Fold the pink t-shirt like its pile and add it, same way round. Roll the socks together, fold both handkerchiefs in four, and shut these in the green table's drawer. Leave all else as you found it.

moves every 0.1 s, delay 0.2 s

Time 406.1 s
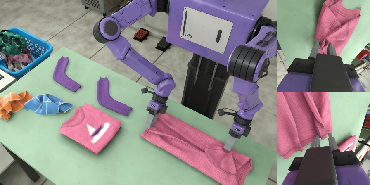C550 R507747414470584454454445430032e463644460 L591745386477592467449460424030e574616386

R500481498512504491500 L497481497513504491500
R499479494512506490500e493480510 L493481493512506492500
R498477490512507490500 L490481489511507492500
R497477488511507490500 L488481486510508492500
R497478487510508490500 L488481485509508492500
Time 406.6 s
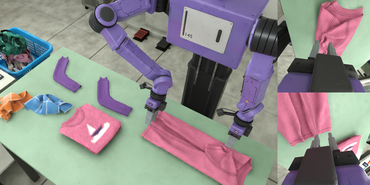C550 R507738414481594472443466425032e460634464 L590737384490599487441483421030e585598390

R497481489509507491500 L489484486508508494500
R498484490507507492500 L490487487506507495500
R499490493505504495500 L493492492504505497500
L497496496
hold
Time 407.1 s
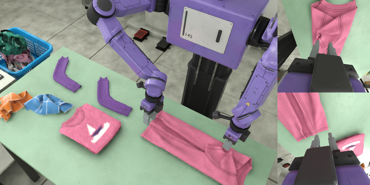C550 R506729409492599487432485428032e460629466 L585730378499600499432499427030e595592390

hold
R498500500500502500500 L501500500500502500500
R497500499500505500500 L503501500499504500500
R495500498500508500500 L504501500499505500500
R495500497500509499500 L505501500499506500503
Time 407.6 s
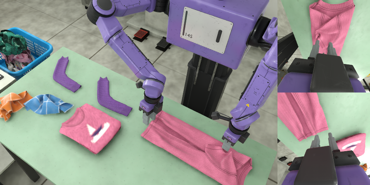C550 R505729408493599489429487430032e460629465 L584729378500600500429500429030e596592390

R494500497500510499500 L505501500499508500500
R494500497500511499500e499502501 L506501500499509500500
R493500497500512499500e499502501 L507501500499510500500
R493500497500514499500e499501501 L507501499499510500500
R492500497500515499500e500499500 L508501499499511500500
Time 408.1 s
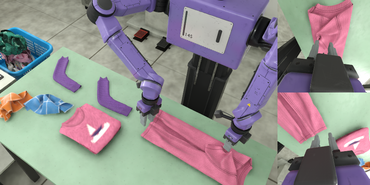C550 R502729407492599490419488443032e460629466 L587730378500600498421499439033e596592390

R492500496500516499500e500499500 L508502499499511500500
R492500496500517499500 L509502499499512500500
R492500495500518499500 L509502499498513500500
R491500495500519498500 L509501499498514500500
R490500495500519498503 L509501500498514499500
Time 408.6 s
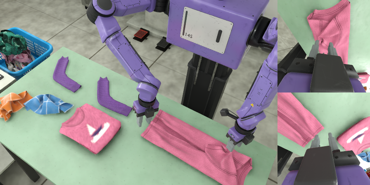C550 R499729405492599492407490465032e460629465 L591730377500600497411498454033e596592389

R490500496500520498500e499501501 L509501500498514499500
R490500496500521499500 L509502499498515500500
R490500496500522498500 L510502499499515500500
R490500495500522498500 L510502499499515500500
R490500494500522498500 L511502499498515500500
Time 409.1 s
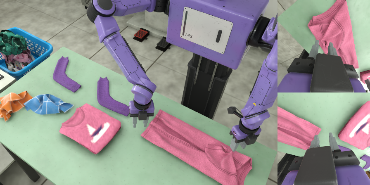C550 R494729403493600495400492496035e460628465 L595731377499600494403497476033e594593389

R490500495500522498500e501500499 L510502499498516500500
R490500495500522498500e500501500 L510502500498516500500e489504502
R490500495500522498500e500501500 L510501499498515499500e488504502
R490500495500522498500e501500499 L510501499498515499500e487505502
R490500495500521499500e501499499 L510502499498515500500e489506501
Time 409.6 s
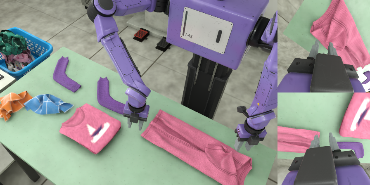C550 R490729401494600497405496531035e461628465 L599732376497600492400497500033e591594390

R491500495500521499500e501499499 L510502499499515500500e489507501
R491499495500520499500e501499499 L510502499499514500500e490507501
R491499496500520498500e500499500 L509501499498514500500e490506501
R490500496500519498500 L509502500498513500500e491507500
R491500496500518498500 L509501499498513500500e491507499
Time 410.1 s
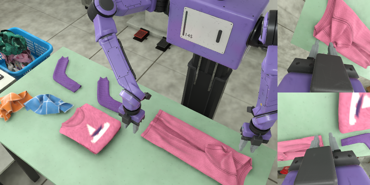C550 R485729399496600499420497560035e461628464 L604733376496599490403498523033e587597390

R492500495500516499500 L508501499499512499503
R492500496500515499500 L508501499499512499500
R493500496500514499500 L508502499499511500500
R493500497500514499500 L507502499499510500500
R493499497500513499500 L506501500499509500500
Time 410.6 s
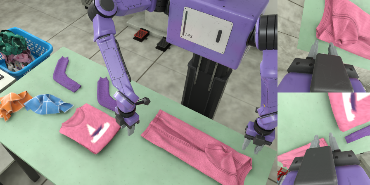C550 R482729397498600500438499578035e462627464 L607733375494599489409499542036e584600389

R493499497500511499500 L506501499499508500500
R494500497500510499500e499502501 L505501500499508500500
R496500498500508499500e499502501 L505501500499507500500
R496500498500507500500e499502501 L504500500499505500500
L503500500499503500500
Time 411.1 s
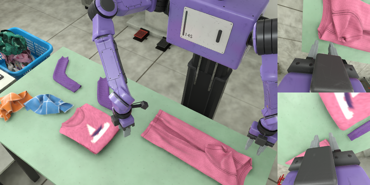C550 R479729395500600500453500588035e462628463 L610734375493599489415500553036e583602388

R499500500500502500500
R500500500
hold
hold
L499500500
R501500500 L499500499 B500500502
